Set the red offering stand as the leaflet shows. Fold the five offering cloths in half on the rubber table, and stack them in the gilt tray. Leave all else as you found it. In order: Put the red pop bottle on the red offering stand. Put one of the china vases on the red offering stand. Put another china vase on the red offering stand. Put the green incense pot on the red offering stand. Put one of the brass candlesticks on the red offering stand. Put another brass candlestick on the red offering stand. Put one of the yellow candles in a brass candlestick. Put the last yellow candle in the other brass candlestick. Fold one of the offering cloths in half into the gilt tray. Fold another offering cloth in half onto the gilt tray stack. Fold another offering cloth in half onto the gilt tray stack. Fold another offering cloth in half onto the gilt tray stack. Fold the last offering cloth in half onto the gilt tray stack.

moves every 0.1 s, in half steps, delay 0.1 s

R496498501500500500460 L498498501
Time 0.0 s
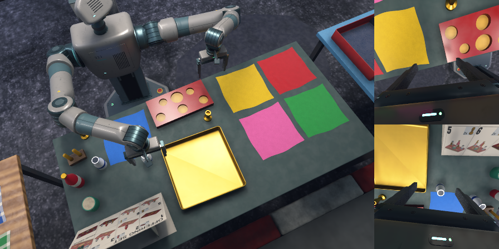C567 R447773328500600500404500471128e370719362 L521789450500600500404500471128e547760521

R490498501
R479498498
R461498495
R441496490500498500500
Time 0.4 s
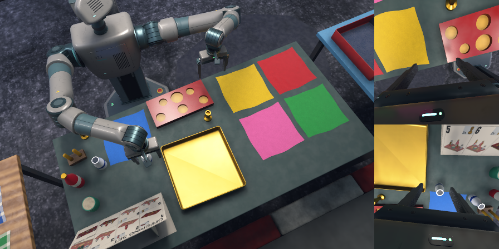C567 R445773327500600500404500470088e369719361 L521789450500600500404500471128e547759521

R419496488500496500500
R401496483
R391496482500496500500
R386496481
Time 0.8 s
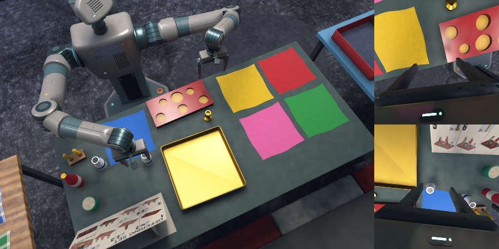C567 R432773325500600500405500469088e356718357 L521789450500600500404500471128e547760521

R386496481502496499500
R386496481502496499500
R386496481e401500495
R386498481500496500500
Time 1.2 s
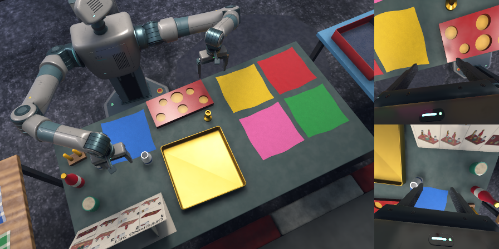C567 R412772321500600500406500466088e336719354 L521789450500600500404500471128e547760521

R386496481500496500500
R386496481500496500500
R386496481501496502500
R386496481501496502500
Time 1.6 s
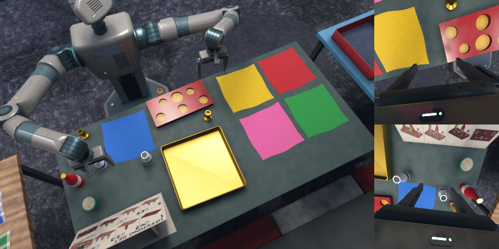C567 R393772318501600500407501464088e319719354 L521789450500600500404500471128e547760521

R386498481501496502500
R386498481500496500500e418508518
R386498481500496500500
R386496481500496500500
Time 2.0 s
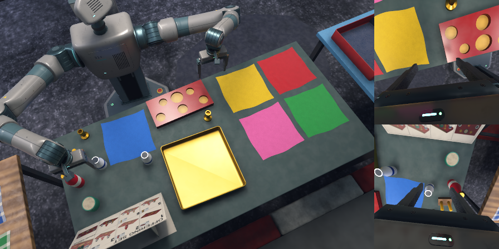C567 R373772314500600500408500462088e303721356 L521789450500600500404500471128e547760521

R393496481
R404496484500496500500
R423496487
R443498491
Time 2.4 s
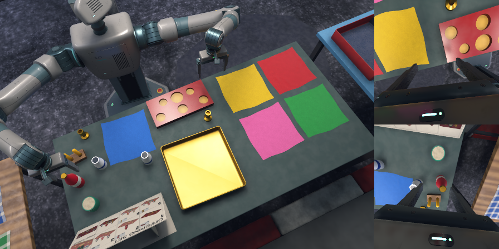C567 R355772311501600500408501460088e290723360 L521789450500600500404500471128e547760521

R465498495 L499498502
R481498499
hold
hold
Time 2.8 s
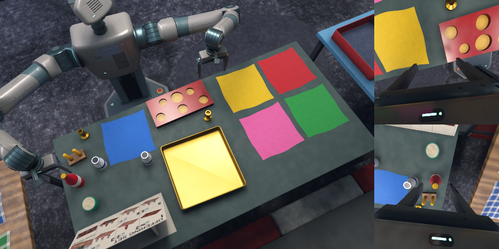C567 R349772310501600500409501459088e285725362 L521789450500600500404500471128e547760521

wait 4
R499498502
hold
hold
R499506502
R501516504
R504532505
